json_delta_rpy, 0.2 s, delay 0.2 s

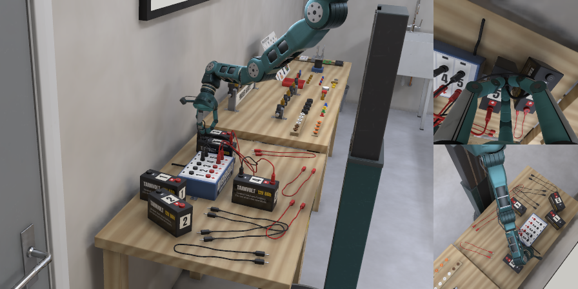R 514 -194 136, 0 0 -100, -15 -99 0, 10, tips 0 -10 152, 12 7 153, -13 7 153. Base. Camera -56 1632 888, 25 -89 -39, -95 -30 6

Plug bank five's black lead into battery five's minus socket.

{"arm": {"position": {"x": -0.1, "y": 0.4, "z": -5.5}, "grip": 0.00}}
